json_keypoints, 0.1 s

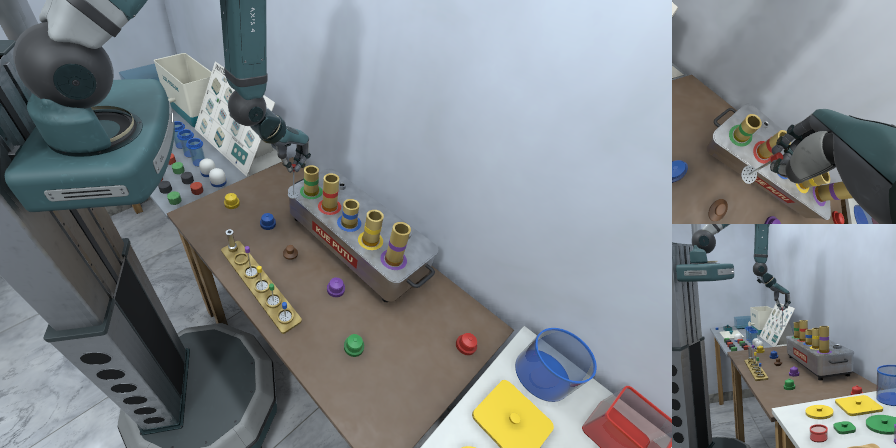R 395 187 309, 0 0 -100, 89 46 0, 2, tips 15 38 124, 24 58 125, 6 52 124. Camera 330 -589 900, 17 68 -72, 98 -18 6
{"arm": {"points": [394.9, 186.9, 428.7, 385.4, 181.6, 308.6, 404.9, 191.6, 308.7], "thumb": [14.7, 38.1, 123.9], "index": [24.4, 58.0, 125.3], "middle": [5.9, 52.1, 124.1]}}

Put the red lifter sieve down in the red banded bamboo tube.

{"arm": {"points": [439.6, 197.3, 461.5, 430.9, 192.7, 341.5, 449.0, 201.3, 341.6], "thumb": [17.7, 49.0, 120.0], "index": [22.1, 48.3, 121.5], "middle": [5.6, 51.2, 123.1]}}
